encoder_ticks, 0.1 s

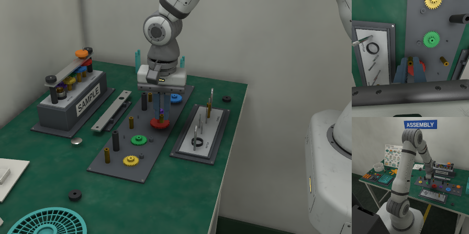R joints 6 32 118 0 31 76, 522 -46 72, 0 0 -100, 99 14 0, 11. Torso joints 511. Base. Camera 307 709 568, 19 -82 -54, -97 -25 3
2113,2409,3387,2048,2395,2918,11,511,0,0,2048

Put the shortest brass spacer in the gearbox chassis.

2133,2352,3474,2050,2368,2948,0,511,0,0,2048
